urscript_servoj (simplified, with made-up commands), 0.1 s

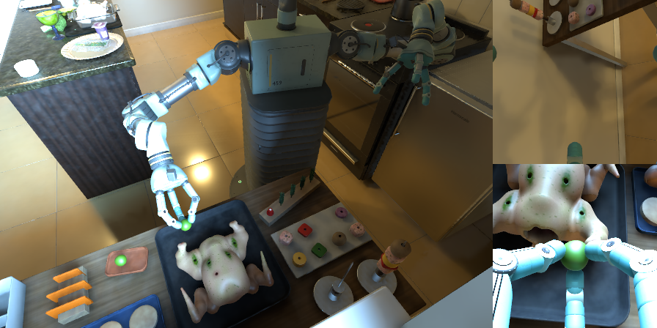R joints 43 65 -25 105 -133 74 -79, 596 -399 114, 74 23 -63, 4 -95 -30, 22, tips 0 -19 146, 16 10 146, -17 10 146. L joints 29 81 20 144 -106 91 -115, 360 280 264, 68 -44 -58, -71 -61 -36, 142, tips 0 82 147, 71 -41 147, -71 -41 147. Torso joints 288. Base. Camera 1000 -273 739, -67 7 -74, 15 99 -4
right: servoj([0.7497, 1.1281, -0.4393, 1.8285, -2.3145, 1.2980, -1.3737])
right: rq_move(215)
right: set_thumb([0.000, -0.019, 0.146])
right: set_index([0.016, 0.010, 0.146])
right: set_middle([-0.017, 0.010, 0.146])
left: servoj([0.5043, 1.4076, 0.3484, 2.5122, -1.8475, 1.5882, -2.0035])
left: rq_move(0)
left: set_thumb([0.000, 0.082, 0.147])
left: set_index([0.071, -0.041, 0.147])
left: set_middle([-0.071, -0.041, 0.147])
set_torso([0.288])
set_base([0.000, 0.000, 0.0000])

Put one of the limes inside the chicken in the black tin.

right: servoj([0.5734, 1.0752, -0.3313, 1.9754, -2.4694, 1.1557, -1.0832])
right: rq_move(241)
right: set_thumb([0.000, -0.011, 0.142])
right: set_index([0.007, 0.004, 0.142])
right: set_middle([-0.007, 0.003, 0.141])
left: servoj([0.5032, 1.4069, 0.3485, 2.5126, -1.8491, 1.5884, -2.0036])
set_base([0.000, 0.000, 0.0002])
